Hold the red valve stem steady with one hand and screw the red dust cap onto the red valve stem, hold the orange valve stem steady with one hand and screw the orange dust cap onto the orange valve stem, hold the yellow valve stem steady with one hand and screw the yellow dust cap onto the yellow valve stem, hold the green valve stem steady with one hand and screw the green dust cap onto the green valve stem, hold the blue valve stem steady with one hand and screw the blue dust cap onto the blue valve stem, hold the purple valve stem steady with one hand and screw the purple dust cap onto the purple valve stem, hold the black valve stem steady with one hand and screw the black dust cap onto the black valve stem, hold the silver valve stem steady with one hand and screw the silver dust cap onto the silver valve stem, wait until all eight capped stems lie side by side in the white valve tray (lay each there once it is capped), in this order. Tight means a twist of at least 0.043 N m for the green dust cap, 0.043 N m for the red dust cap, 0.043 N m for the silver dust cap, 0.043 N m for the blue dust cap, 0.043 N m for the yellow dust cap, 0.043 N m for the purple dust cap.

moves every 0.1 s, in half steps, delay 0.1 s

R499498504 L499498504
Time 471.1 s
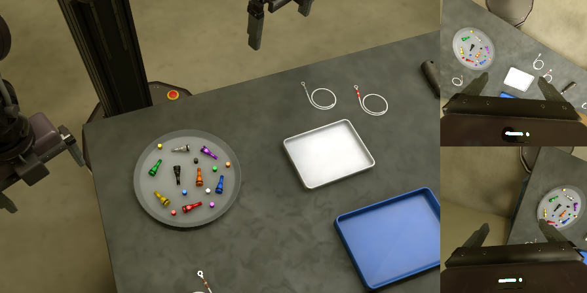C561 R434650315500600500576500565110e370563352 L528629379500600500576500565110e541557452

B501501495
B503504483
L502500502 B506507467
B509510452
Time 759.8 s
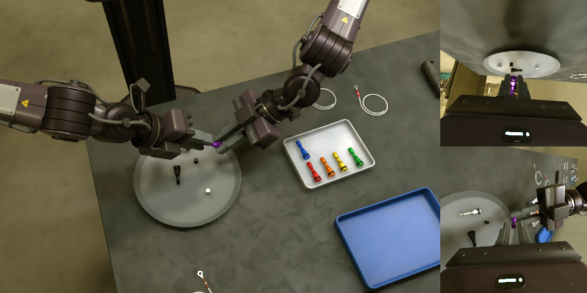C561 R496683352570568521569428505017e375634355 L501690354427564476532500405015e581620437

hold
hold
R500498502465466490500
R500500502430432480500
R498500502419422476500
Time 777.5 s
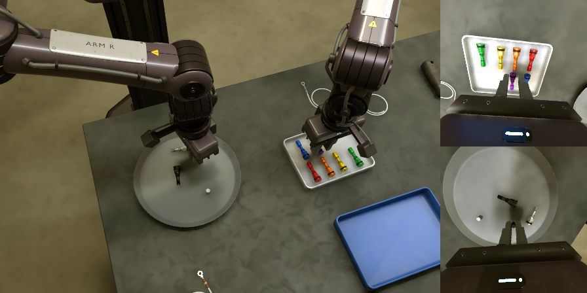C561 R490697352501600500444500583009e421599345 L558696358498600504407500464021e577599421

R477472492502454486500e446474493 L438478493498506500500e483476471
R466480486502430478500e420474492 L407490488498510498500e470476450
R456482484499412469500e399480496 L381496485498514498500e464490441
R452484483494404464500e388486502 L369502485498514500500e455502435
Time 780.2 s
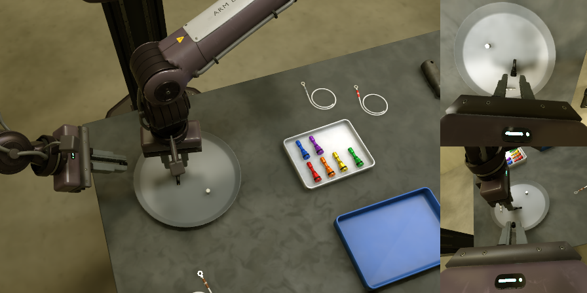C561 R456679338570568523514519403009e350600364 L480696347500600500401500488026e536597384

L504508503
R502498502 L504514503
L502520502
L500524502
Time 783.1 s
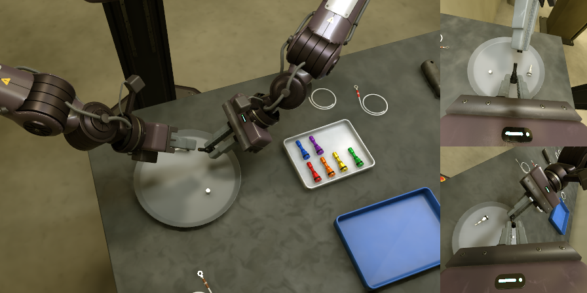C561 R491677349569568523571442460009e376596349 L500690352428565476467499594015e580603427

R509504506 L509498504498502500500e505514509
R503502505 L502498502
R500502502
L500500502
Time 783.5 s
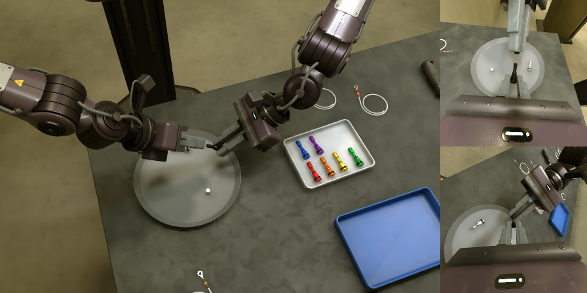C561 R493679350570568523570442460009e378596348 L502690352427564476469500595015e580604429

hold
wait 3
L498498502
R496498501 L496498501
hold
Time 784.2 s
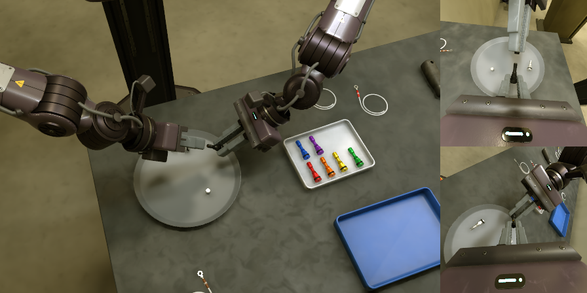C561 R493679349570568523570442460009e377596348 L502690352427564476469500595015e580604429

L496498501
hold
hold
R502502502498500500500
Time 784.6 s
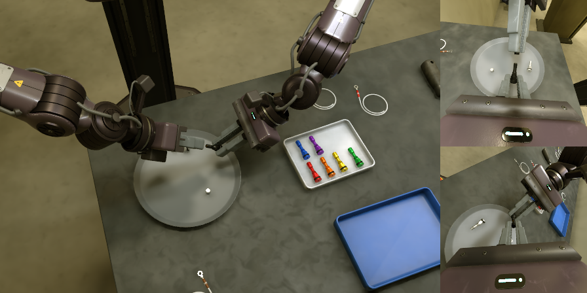C561 R493679349570568523570442460009e377596348 L501690352427564476469500595015e580604429

R503506505496500501500
R507510505
R509510506498502500500
R508508503
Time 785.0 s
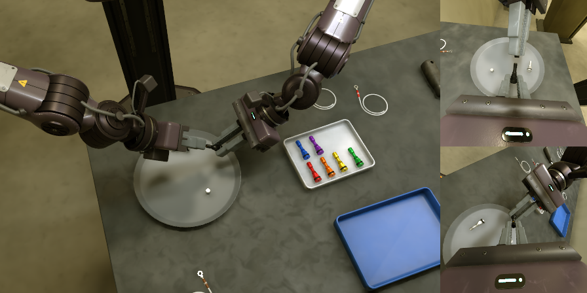C561 R494681350569569521571441461009e379597347 L501690352427564476469500595015e580604429

R506506503
R506506503
R503504505
R503502505
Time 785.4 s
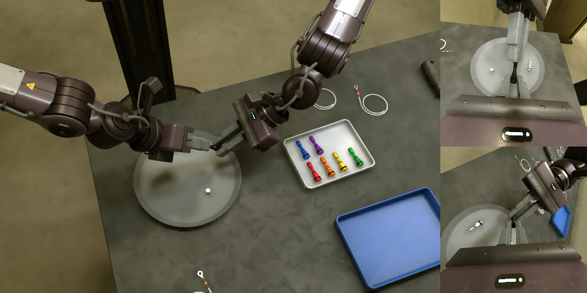C561 R496682350569569521570441461009e381598347 L501690352427564476469500595015e580604429

R502502502
R502502502 L498498502
R500502502504506501500
R500500502533534510500
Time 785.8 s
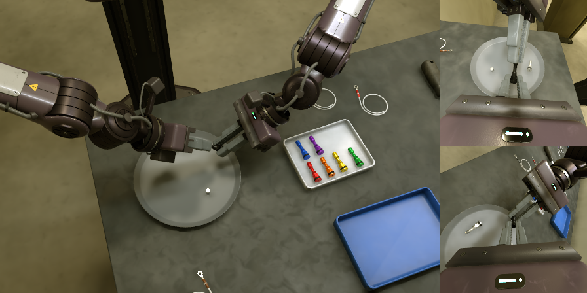C561 R496683351570569521570441460009e381599346 L502690352428565476468500595015e580604429

R499500504566564520500
R499500504579578522500
R499502504579580522500e494528501
R499500504581580523500
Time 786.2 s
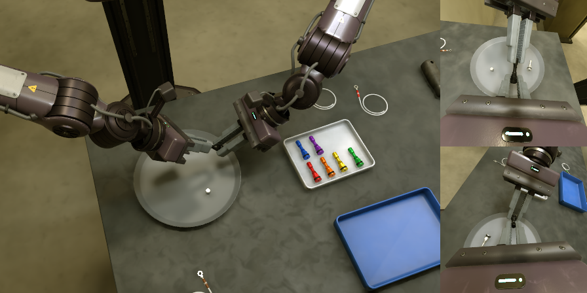C561 R496683351569569520544482412009e379604347 L502690352428565476469500595015e580604429

R499500504581580523500
R499500504581580523500
R499500504581580523500
R499500504581580524500
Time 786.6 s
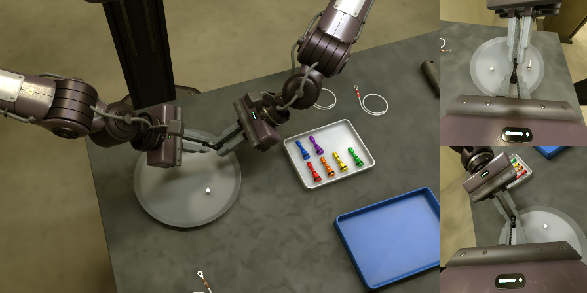C561 R496683351570569521483543411009e376611348 L502690352428565476469500595015e580604429

R501500504581580524500e502524502
R501500504581580523500
R502498502581580523500
R502498502581580523500
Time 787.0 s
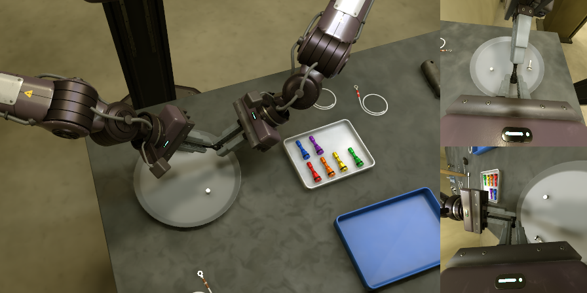C561 R496683351570569521435572477009e375617349 L502690352428565476469500595015e580604429

R502500502581582523500
R502500502581582523500e503524505
R502500502581580523500
R502500502581580523500
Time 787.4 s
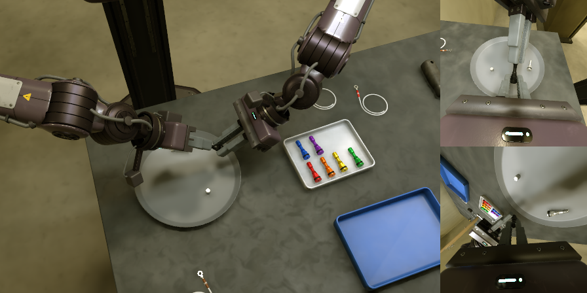C561 R496683351570569520436548560009e375622351 L502690352428565476469500595015e580604429

R502500502583580523500
R502500502581580523500e505522505
R502500502581580523500
R500500502581580523500
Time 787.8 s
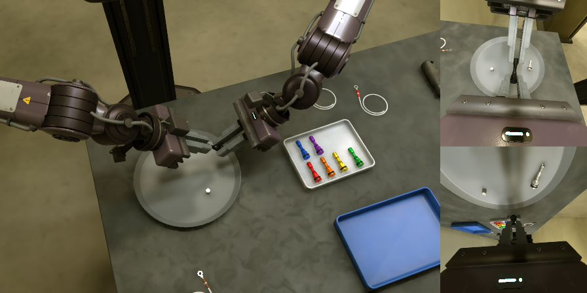C561 R497682351570569520484487598009e375628353 L502690352428565476469500595015e580604429

R500500502581580523500
R500500502581580523500
R500502502581580523500e507522507
R500502502581580523500
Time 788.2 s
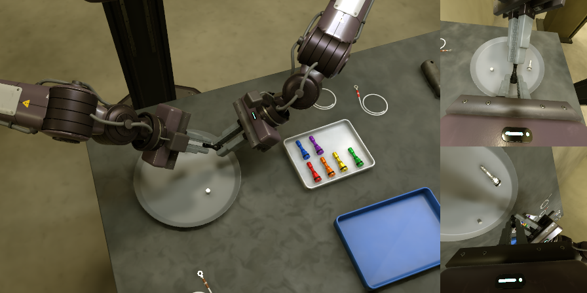C561 R496683351569569520545436563009e376633355 L502690352428565476469500595015e580604429

R500502502575574521500
R500502502547546512500
R500500502515516505500
hold
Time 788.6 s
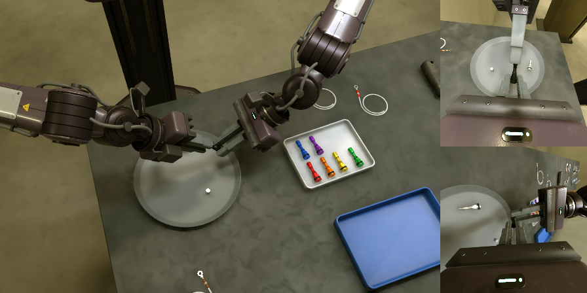C561 R496683351570569521569428506009e376636356 L502690352428565476469500595015e580604429

hold
R502500502500500500514
R502500502500500500508
hold
hold
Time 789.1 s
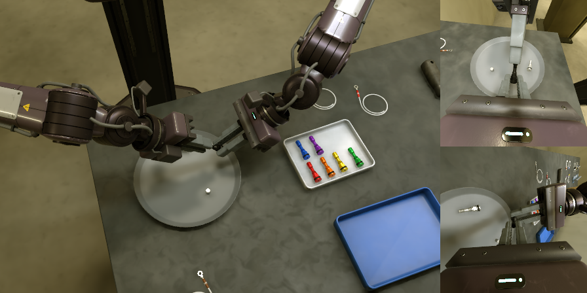C561 R496683351569569521570429506016e377636356 L501690352427564476469500595015e580604429

R498500502494494497500
R498498502466466488500
R498496502434436480500
R498496502421422478500e499472486
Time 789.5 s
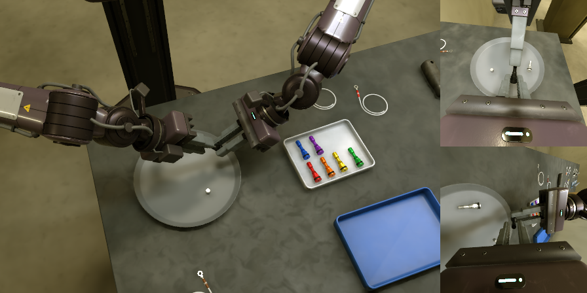C561 R497683351570569521562428532017e376635355 L501690352427564476469500595015e580604429

R498498502419420477500
R497498504419420477500
R497496504421420476500
R498498502419420476500e500472490
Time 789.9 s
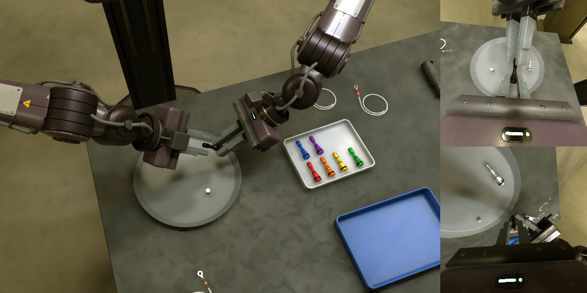C561 R496683351569569521510462592017e375629353 L501690352427564476469500595015e580605429

R498498502419422476500
R498498502419420477500
R498498502419420477500
R498498502419420476500
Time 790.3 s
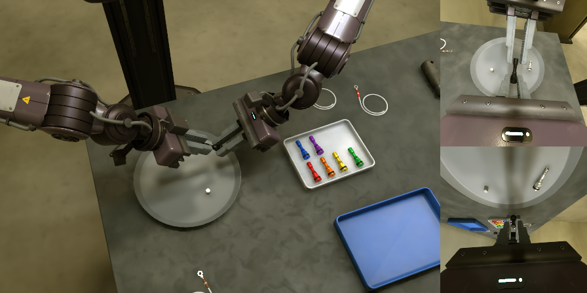C561 R496682351569569521451525583017e375623351 L501690352427564476469500595015e580605429

R497498504419420476500e503474492
R498498502419420477500
R498498502419422477500
R498498502421422476500
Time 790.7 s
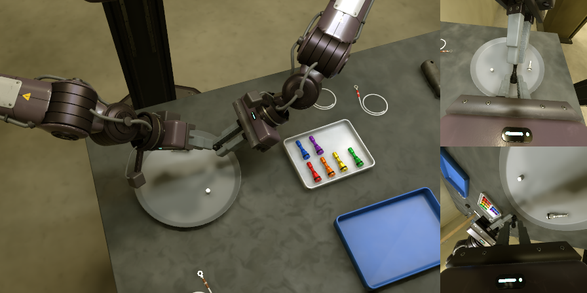C561 R496682351569569520428568512017e375618350 L501690352427564476469500595015e580604429

R496498501421420476500e505472493
R498498500419420477500
R500498502419420477500
R498498502419420476500
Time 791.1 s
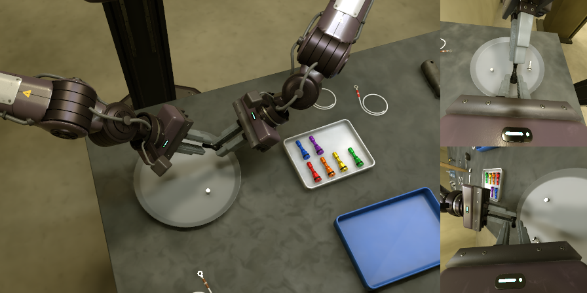C561 R496682351569569520459561432017e376611348 L501690352427564476469500595015e580604429

R498498502419420476500
R498498502421422476500e511468494
R500498502421420478500
R498500500419420477500
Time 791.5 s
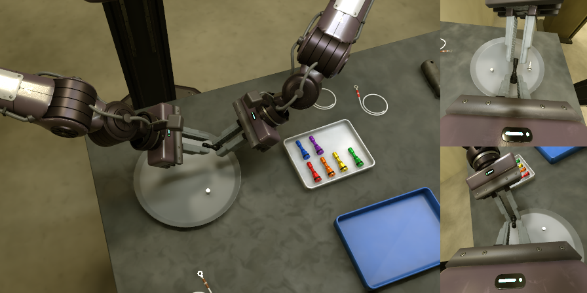C561 R496682351570569521521508403017e378605347 L501690352427564476469500595015e580604429

R498500502425426479483
R498498502454456486500
R500498502485484495500
hold
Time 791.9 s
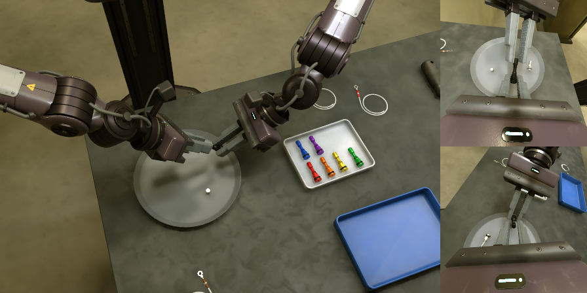C561 R496682351570569520557463427010e379601347 L501690352427564476469500595015e580604429

hold
hold
R498498502506506501500
R498498502535536508500
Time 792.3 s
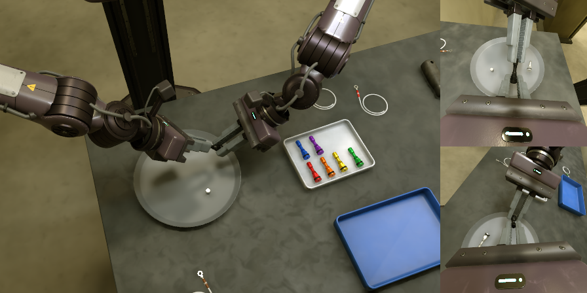C561 R496682351569569521557465425009e379602347 L501690352427564476469500595015e580604429

R498498502566566518500
R498500502579576522500
R500500502579578522500
R500500502579580524500e495522503
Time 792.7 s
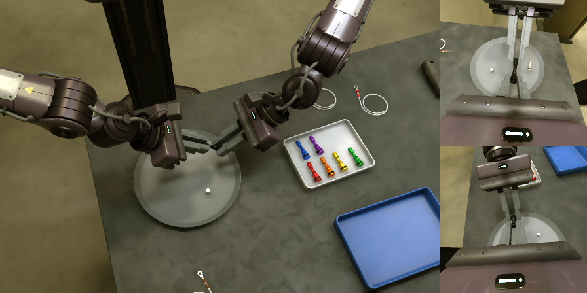C561 R496682351570569521508522403009e377608348 L501690352427565476469500595015e580604429

R500498502581580524500
R500498502581580523500
R500498502579580522500
R498500502579580522500
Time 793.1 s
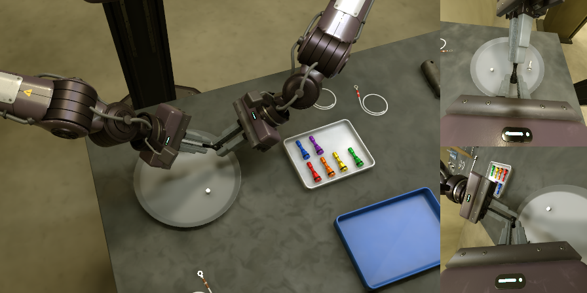C561 R496682351569569521449567447009e376614349 L501690352427564476469500595015e580605429

R498500502579580522500
R500500502581580523500e501522504
R500498502581580523500
R499498504581578524500
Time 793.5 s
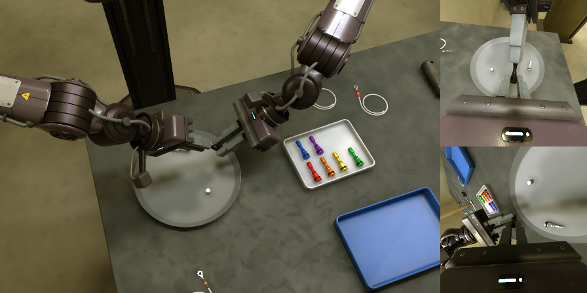C561 R496682351570569520429563531009e375619350 L501690352427565476469500595015e580604429

R499500504579578524500
R500498502579580522500
R500498502581580523500e501522506
R500498502581580523500
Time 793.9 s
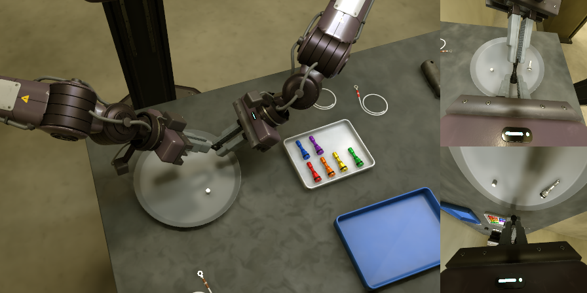C561 R496682351569569521462511592009e374625352 L501690352427564476469500595015e580604429

R500500502581580523500
R500500502581580523500
R498498502579580522500e505520505
R500498502579580522500
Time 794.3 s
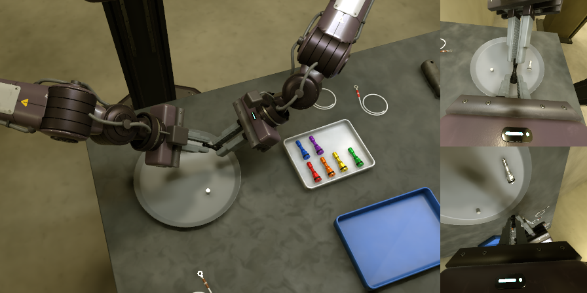C561 R496682351569569520524451584009e375630354 L501690352427564476469500595015e580604429

R500498502581578523500
R500498502581580523500
R500500502575574521515
R499500504547546512508
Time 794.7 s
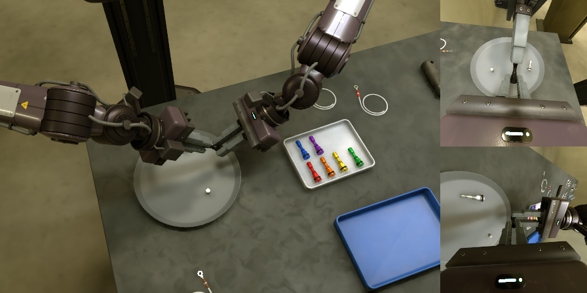C561 R496682351569569521567428515009e376636356 L501690352427564476469500595015e580604429

hold
R498498502
R498498502494494499500
R498498502465466490500e499482492
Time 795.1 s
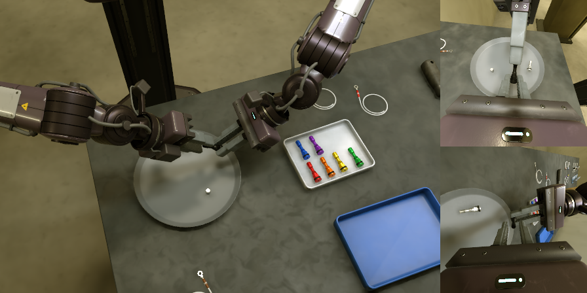C561 R496682351569569521569428508017e376637356 L501690352427564476469500595015e580604429

R500498502434434480500
R498498500421422478500
R498500502419420476500
R500498502419420476500
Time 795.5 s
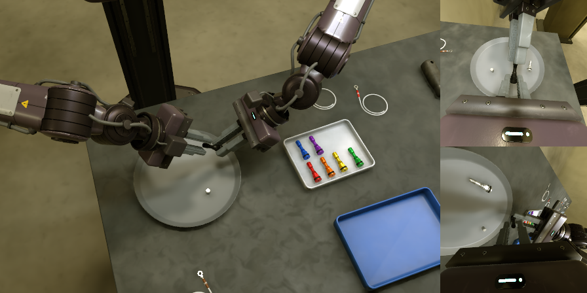C561 R496682351570569521533444576017e375631354 L501690352427564476469500595015e580604429

R498498502419422477500e500470488
R498498502419420477500
R498498502419420477500
R500500502421420476500
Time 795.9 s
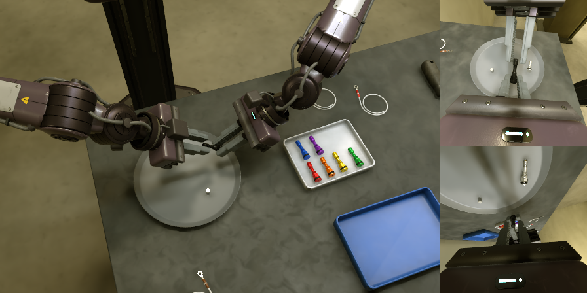C561 R496682351569569520471501596017e375625352 L501690352427564476469500595015e580604429

R498500502421420476500
R498498502419422476500
R498498502419422477500e504470491
R500498502419420477500
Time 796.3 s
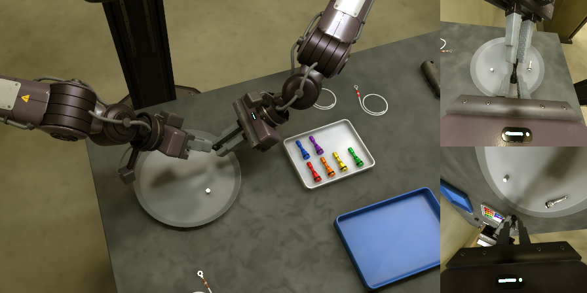C561 R496682351569569520431557544017e375620350 L501690352427564476469500595015e580604429

R500498502419420476500
R498500502419420476500
R498498502419420477500
R500498502419420477500
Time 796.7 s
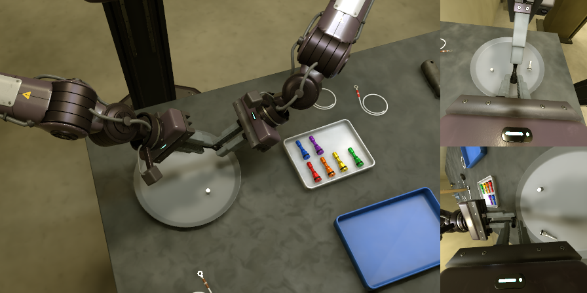C561 R496682351569569521442570459017e375615349 L501690352427564476469500595015e580604429

R500498502421422476500e507470493
R498500502421420476500
R498498502419420477500
R498498502419422477500
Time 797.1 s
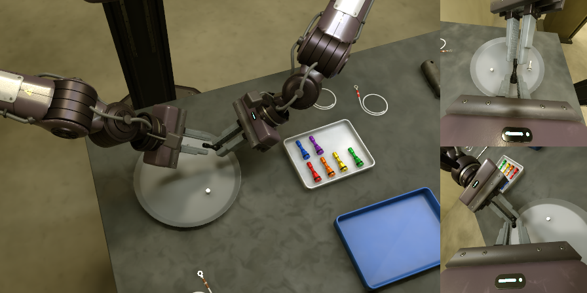C561 R496682351569569521497531405017e377608348 L501690352427564476469500595015e580605429

R498500502419420476500
R500500502419420476500
R500498500425426479483e515472495
R498498502453454488500
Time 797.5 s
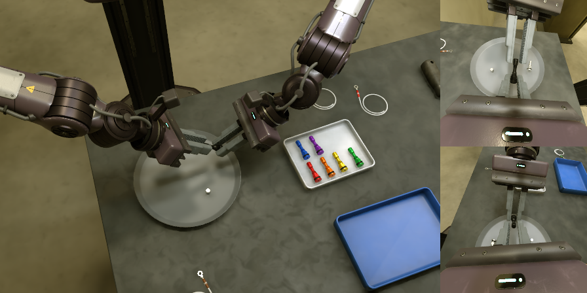C561 R496682351570569520553470421017e379603347 L501690352427564476469500595015e580605429

hold
hold
R498498502500500500500
hold
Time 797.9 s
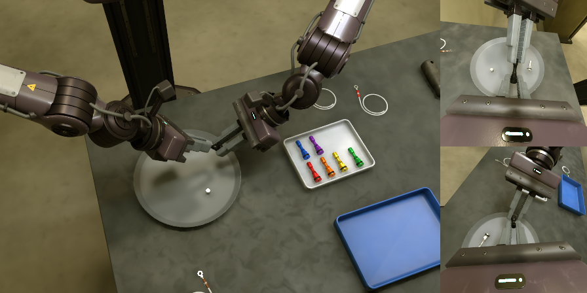C561 R496682351569569520558464427009e379602347 L501690352427564476469500595015e580605429

hold
hold
R500498502535534510500
R500498502570568518500
R498500502579578522500
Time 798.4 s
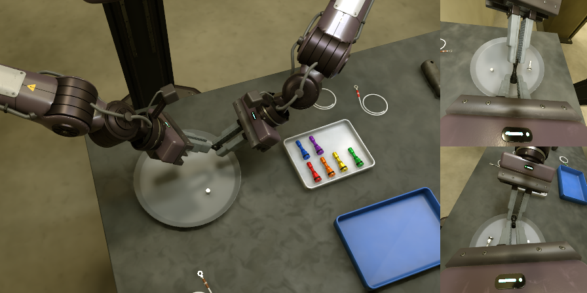C561 R496682351569569521538490408009e378605347 L501690352427564476469500595015e580605429

R498500502579580522500e498524502
R498498502579580522500
R500498502579580522500
R499500504581580523500
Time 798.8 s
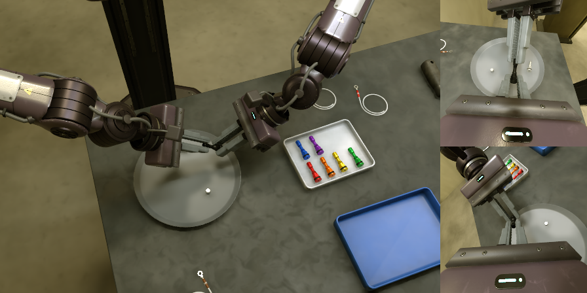C561 R496682351570569520476549416009e376611348 L501690352427564476469500595015e580604429

R500498502581580523500
R500498502581580523500
R500498502581580523500
R499498504579578522500e502520502
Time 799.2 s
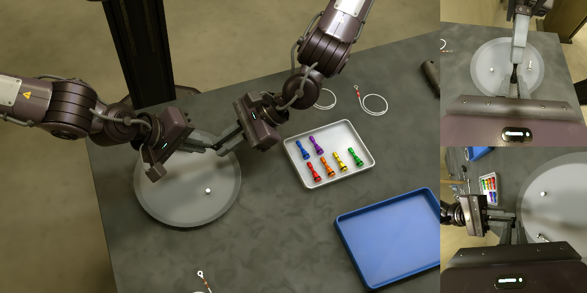C561 R496682351570569520432572488009e375617350 L501690352427564476469500595015e580604429

R499498504579578524500
R500498502581580524500
R500498502581580523500
R498500502579580522500
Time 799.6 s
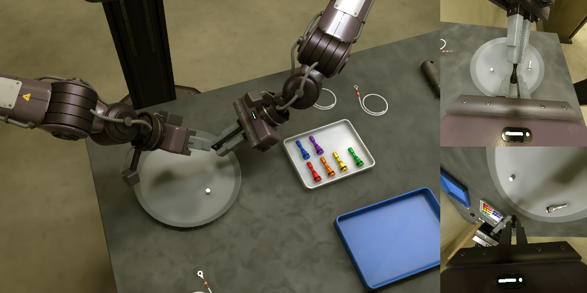C561 R496682351569569520439541568009e375623351 L501690352427564476469500595015e580604429

R498500502579580522500
R500500502581580523500e503520505
R500498502581578523500
R500498502579578522500
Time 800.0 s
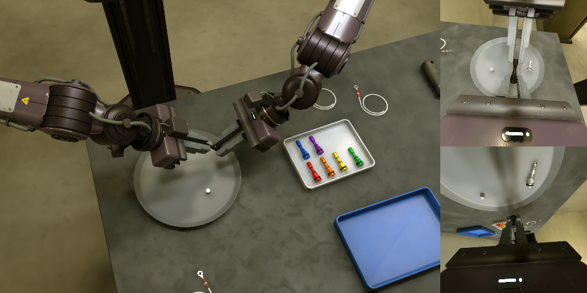C561 R496683351569569521492479597009e375628353 L501690352427564476469500595015e580604429

R500498502579580522500
R498498502581580523500
R498498502581580523500e505520507
R500500502581580523500
